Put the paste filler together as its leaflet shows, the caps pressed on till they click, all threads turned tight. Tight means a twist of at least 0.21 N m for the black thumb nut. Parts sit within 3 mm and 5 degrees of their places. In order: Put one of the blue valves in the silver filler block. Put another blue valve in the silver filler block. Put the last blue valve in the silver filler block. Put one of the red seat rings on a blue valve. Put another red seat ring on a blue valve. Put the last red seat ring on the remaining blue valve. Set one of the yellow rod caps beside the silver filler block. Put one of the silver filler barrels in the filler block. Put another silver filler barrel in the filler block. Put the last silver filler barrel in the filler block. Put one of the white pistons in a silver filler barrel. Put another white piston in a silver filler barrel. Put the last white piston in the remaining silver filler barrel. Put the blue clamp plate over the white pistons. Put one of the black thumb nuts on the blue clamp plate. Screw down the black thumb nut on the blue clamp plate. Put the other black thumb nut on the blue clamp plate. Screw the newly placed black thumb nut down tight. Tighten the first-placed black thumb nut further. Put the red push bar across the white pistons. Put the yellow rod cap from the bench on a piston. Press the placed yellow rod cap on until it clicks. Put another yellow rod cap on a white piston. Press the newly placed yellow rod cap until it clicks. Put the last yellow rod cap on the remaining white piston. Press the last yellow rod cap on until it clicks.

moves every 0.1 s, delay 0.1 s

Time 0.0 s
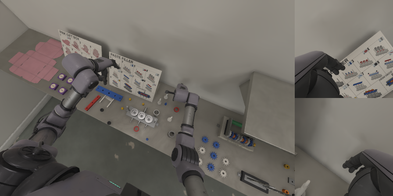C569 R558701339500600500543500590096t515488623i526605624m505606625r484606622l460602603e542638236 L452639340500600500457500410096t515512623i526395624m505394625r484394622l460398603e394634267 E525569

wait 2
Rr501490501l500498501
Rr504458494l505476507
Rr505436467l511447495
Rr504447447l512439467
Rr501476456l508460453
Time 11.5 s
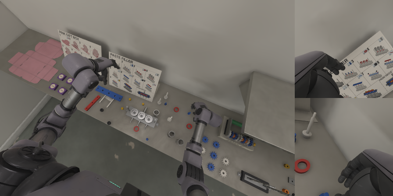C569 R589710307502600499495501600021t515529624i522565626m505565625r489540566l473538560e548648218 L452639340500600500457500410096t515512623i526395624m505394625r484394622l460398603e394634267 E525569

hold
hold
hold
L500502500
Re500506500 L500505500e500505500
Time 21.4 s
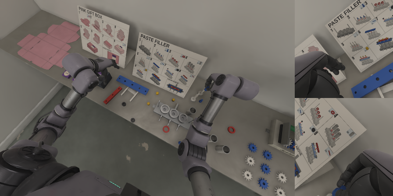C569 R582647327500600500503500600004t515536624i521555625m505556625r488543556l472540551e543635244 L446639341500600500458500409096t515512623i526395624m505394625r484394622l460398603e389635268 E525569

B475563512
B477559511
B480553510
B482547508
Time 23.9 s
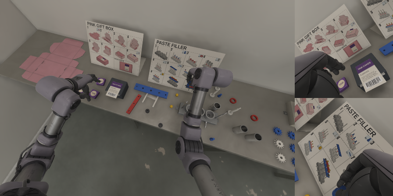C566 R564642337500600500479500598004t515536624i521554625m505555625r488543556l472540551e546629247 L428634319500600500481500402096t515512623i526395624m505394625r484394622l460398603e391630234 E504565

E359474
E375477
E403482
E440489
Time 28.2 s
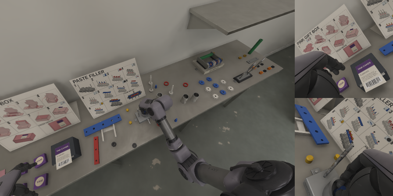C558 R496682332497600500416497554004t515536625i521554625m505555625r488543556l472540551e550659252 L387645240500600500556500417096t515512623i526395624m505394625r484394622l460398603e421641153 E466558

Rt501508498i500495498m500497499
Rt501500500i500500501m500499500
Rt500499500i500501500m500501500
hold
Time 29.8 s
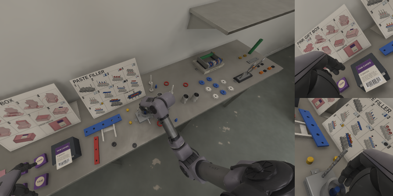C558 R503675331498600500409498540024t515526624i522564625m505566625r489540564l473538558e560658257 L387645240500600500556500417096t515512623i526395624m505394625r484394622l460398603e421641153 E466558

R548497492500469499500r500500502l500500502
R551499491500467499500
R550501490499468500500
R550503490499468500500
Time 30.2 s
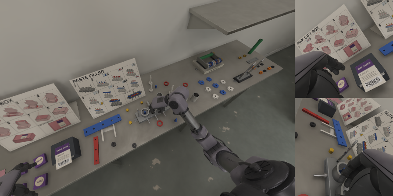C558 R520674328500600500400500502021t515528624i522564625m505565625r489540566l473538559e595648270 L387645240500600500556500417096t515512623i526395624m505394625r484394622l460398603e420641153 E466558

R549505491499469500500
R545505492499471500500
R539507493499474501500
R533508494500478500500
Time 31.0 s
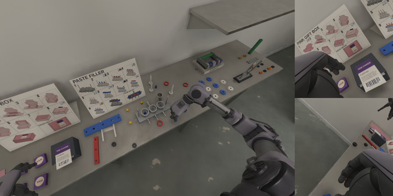C558 R550680322499600500420500440021t515529624i522564625m505565625r489540566l473538560e618628277 L387645240500600500556500417096t515512623i526395624m505394625r484394622l460398603e421641153 E466558

hold
hold
hold
R500508501
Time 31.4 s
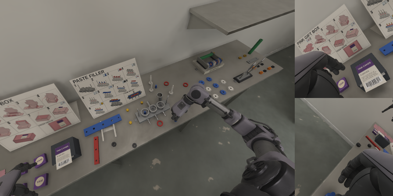C558 R550681322500600500420500439021t515529624i522564625m505565625r489540566l473538560e618629277 L387645240500600500556500417096t515512623i526395624m505394625r484394622l460398603e421641153 E466558

R500517501
R499520500
R499517500t500501500m500498500
R500513501500500500500t500504500i500497500m500495500
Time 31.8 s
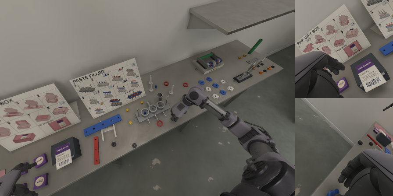C558 R550687323500600500420500439021t515529624i522564625m505565625r489540566l473538560e613635275 L387645240500600500556500417096t515512623i526395624m505394625r484394622l460398603e421641153 E466558

R500510500m500495500
R500506500t500504501m500495500
Rt500504501i500497501m500495500
Rt500504500i500497501m500495500
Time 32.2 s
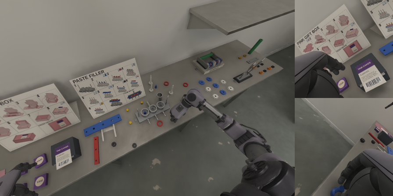C558 R550691323500600500420500439012t515533625i522561625m505558625r489540566l473538560e611637274 L387645240500600500556500417096t515512623i526395624m505394625r484394622l460398603e421641153 E466558

Rt500506500i500496501m500495500
Rt500507500i499494500m500494500
Rt500502499i500496499m500497499
Rt501508497i500495498m500497498l500500499
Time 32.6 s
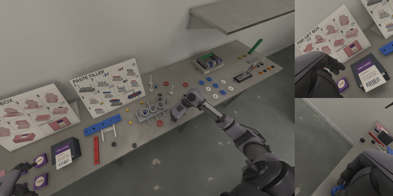C558 R550690323500600500420500439005t515536626i521558626m505554626r489540566l473538560e612637274 L387645240500600500556500417096t515512623i526395624m505394625r484394622l460398603e421641153 E466558

R500499500t502515494i499493497m500495497r500500497l500500497
R500496500t502520492i499491496m500494496
R500492500t502518493i499490496r500500497
R500484500i499488496m500493497r500500497l500500498
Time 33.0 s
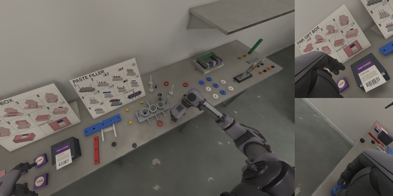C558 R550689323500600500420500439002t515539624i521559626m505552624r489540563l473538557e613636274 L387645240500600500556500417096t515512623i526395624m505394625r484394622l460398603e421641153 E466558

R500479500m500495498l500500498
R501485500r500500497l500500498
Ri499487495r500501497l500500498
hold
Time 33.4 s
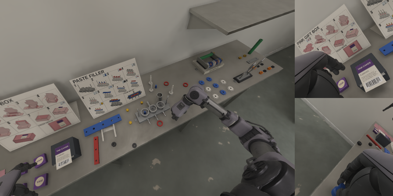C558 R550683323500600500420500439001t515539624i521559626m505551624r489540559l473538554e616631276 L387645240500600500556500417096t515512623i526395624m505394625r484394622l460398603e421641153 E466558

R499500500r500501497l500501498
R499498501
R497491502499501500500
R492484504499504501500r500501499l500501499
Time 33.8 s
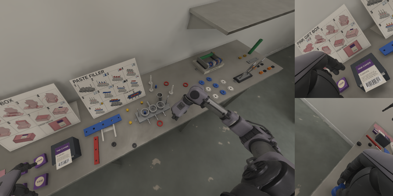C558 R550682323500600499420500440001t515539624i521559626m505551624r488541557l473538553e616631277 L387645240500600500556500417096t515512623i526395624m505394625r484394622l460398603e421641153 E466558

R480480510499509501500
R469479515498513502500
R455481520497518503500i499487495m500496498r500501500l500501499
R446484525497522503500
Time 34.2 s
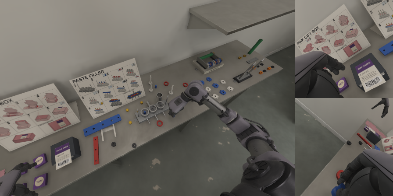C558 R540674327498600497412497452001t515539624i521559626m505551624r488542556l472539552e607635280 L387645240500600500556500417096t515512623i526395624m505394625r484394622l460398603e421641153 E466558

R445489525496523503500
R450494522497521503500
R460499518498517503500
R468504515499514502500
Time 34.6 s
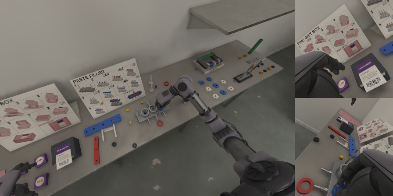C558 R518670337492599493402491481001t515539624i521559626m505551624r488543556l472540551e585646282 L387645240500600500556500417096t515512623i526395624m505394625r484394622l460398603e421641154 E466558

R481508509499509501500
R491510504
R498508501
hold
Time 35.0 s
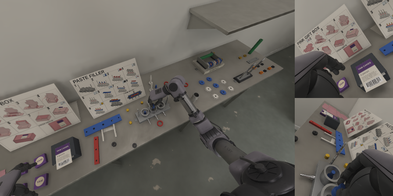C558 R511673340490599493401489492001t515539624i521559626m505551624r488543556l472540551e578648281 L387645240500600500556500417096t515512623i526395624m505394625r484394622l460398603e421641153 E466558

hold
hold
R501506500501500500500
R501512500502500500500t503516495i499486495m500497499
R500515500
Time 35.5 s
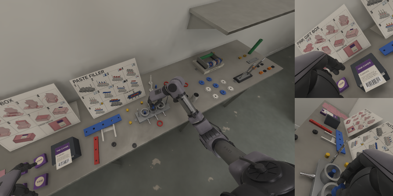C558 R511676340490599494401489492001t515539624i521559626m505551624r488543556l472540551e578649280 L387645240500600500556500417096t515512623i526395624m505394625r484394622l460398603e421641153 E466558

R500514500501500499500
R500511500
R500509500
R500507500
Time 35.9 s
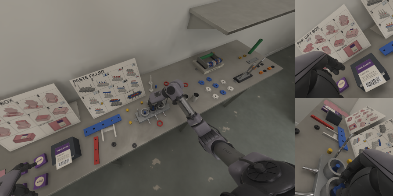C558 R511680340491599495401490492001t515539624i521559626m505552625r488543556l472540551e577650278 L387645240500600500556500417096t515512623i526395624m505394625r484394622l460398603e421641153 E466558

R500505500
hold
hold
hold
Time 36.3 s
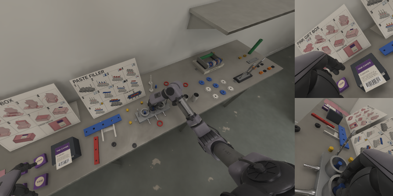C558 R511682340491599495401490492001t515539624i521559626m505552625r488543556l472540551e576650278 L387645240500600500556500417096t515512623i526395624m505394625r484394622l460398603e421641153 E466558

Rt501508497i499492497m500498499
Rt500499500i500499500m500499500
Ri500501500m500501500
hold
Rt500500499i500501500m500502500
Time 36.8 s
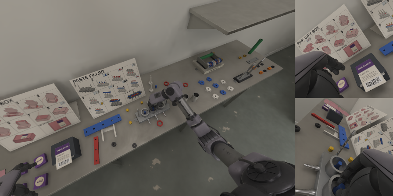C558 R511682340491599495401490492005t515537625i522561626m505552625r488543556l472540551e576650278 L387645240500600500556500417096t515512623i526395624m505394625r484394622l460398603e421641153 E466558

Rt500499500i500501500m500502500
Rt500495500i500504499m500506500
Ri500504499m500506500
Rt500494500
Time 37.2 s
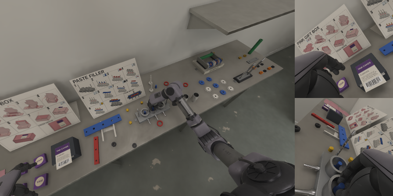C558 R511682340491599495401490492009t515536624i522564626m505557625r488543556l472540551e576650278 L387645240500600500556500417096t515512623i526395624m505394625r484394622l460398603e421641153 E466558

Rt500494500i500501500m500501500
R501495500t499490500i500503500m500505500r500498504l500499503
R501486500t499488501i500504500m500506500r500499505l500499504
R502478506500505500500t499488501i500502500r500499505l500499504
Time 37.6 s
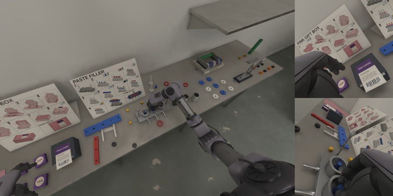C558 R511681340491599495401490492016t515532623i522566625m505561625r488542558l472539552e577650278 L387645240500600500556500417096t515512623i526395624m505394625r484394622l460398603e421641153 E466558

R502473517500513499500t500496501i500499500r500499506l500499505
R503474528500521499500t500503500
R504478537499529498500i500498500r500499504l500499504
R505483542499534498500t500504500
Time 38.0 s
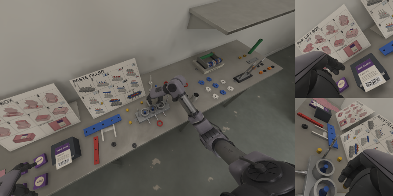C558 R513669351492600497402492520023t515527624i522565625m505565625r489540565l473538558e578647283 L387645240500600500556500417096t515512623i526395624m505394625r484394622l460398603e421641153 E466558

R504487544499535497500
R505491545500535497500
R505495546500536497500
R505499545500536497500
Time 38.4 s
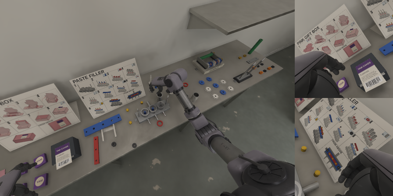C558 R515665370494600499424496565021t515529624i522565625m505565625r489540566l473538560e569645287 L387645240500600500556500417096t515512623i526395624m505394625r484394622l460398603e421641153 E466558

R505503545500536497500
R505508544500535496500
R504514541500533496500
R503521534500527497500
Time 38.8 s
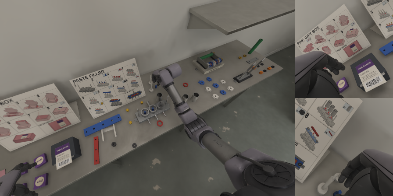C558 R517667386497600499460499592021t515529624i522565625m505565625r489540566l473538560e554640293 L387645240500600500556500417096t515512623i526395624m505394625r484394622l460398603e421641153 E466558

R502528526501521498500
R502529517501514498500
R501526508501507498500
R499518502500503499500
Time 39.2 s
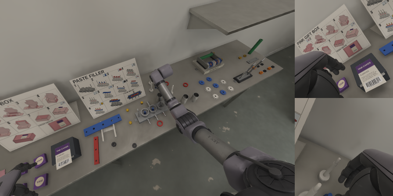C558 R518677397499600500486500599021t515529624i522565625m505565625r489540566l473538560e547637295 L387645240500600500556500417096t515512623i526395624m505394625r484394622l460398603e421641153 E466558

R499509500
hold
hold
hold
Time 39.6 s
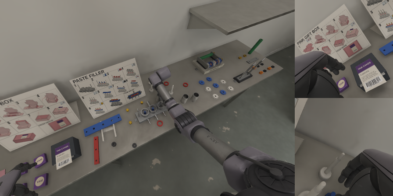C558 R518680397500600500488500599021t515529624i522565625m505565625r489540566l473538560e546636295 L387645240500600500556500417096t515512623i526395624m505394625r484394622l460398603e421641153 E466558

R500509499
R500517500
R501520500
R500517500501499500500t500501500i500498500
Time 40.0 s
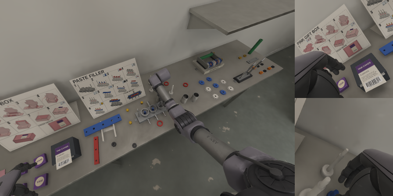C558 R518687397500600500488500599021t515529624i522565625m505565625r489540566l473538560e546636295 L387645240500600500556500417096t515512623i526395624m505394625r484394622l460398603e421641153 E466558

R500514500t500504500i500495500m500496500
R500511499500500500500
R500505500t500504500i500495500
Rt500504500i500495500m500496500
